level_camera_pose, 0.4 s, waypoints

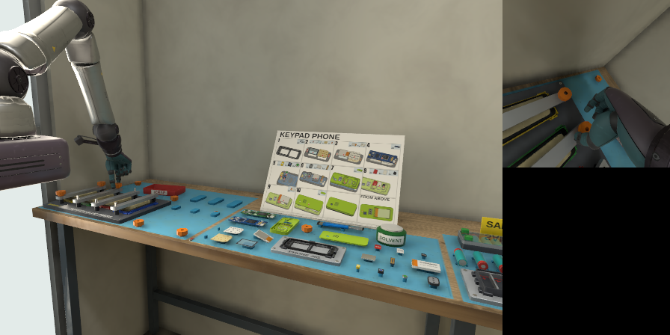R -508 273 1188, 0 100 0, -8 0 100, 29, tips 14 14 125, 15 73 125, 6 43 74, -10 41 65, -21 39 58. Base. Camera 1130, 0 17 99, 100 -2 0
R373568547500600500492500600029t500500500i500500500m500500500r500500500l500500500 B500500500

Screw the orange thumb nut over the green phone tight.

R376568555500600500492500600019t501510499i500501500r500499501l500500501 B500500501
